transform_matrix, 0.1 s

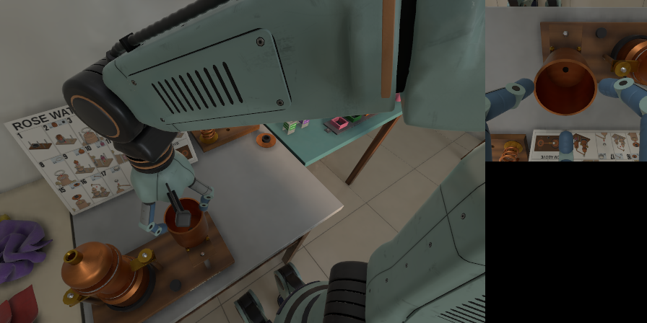R 276 175 243, 1 0 -100, 50 87 0, 79, tips 0 -47 147, 41 24 146, -41 24 147. Base. Camera 42 171 627, 53 -33 -78, -52 -85 0
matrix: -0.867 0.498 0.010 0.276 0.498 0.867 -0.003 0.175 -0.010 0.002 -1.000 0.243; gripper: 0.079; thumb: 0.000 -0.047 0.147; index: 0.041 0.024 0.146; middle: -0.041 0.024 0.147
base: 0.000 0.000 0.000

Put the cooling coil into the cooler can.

matrix: -0.867 0.498 0.010 0.303 0.498 0.867 -0.003 0.159 -0.011 0.002 -1.000 0.250; gripper: 0.060; thumb: 0.000 -0.035 0.147; index: 0.031 0.018 0.146; middle: -0.031 0.018 0.147
